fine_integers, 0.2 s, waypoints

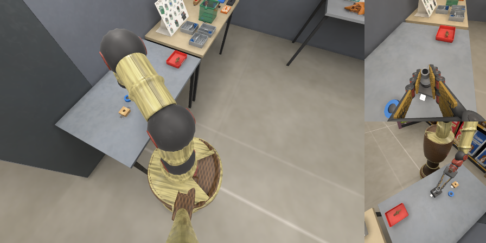R 420 -535 165, 8 -72 -69, -100 -10 -1, 22. Camera -10 124 935, 10 -45 -89, -97 -23 0
41983,-53481,16540,18417,-16728,7971,2214

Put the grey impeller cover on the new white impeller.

41971,-53501,16052,18425,-16725,7962,49
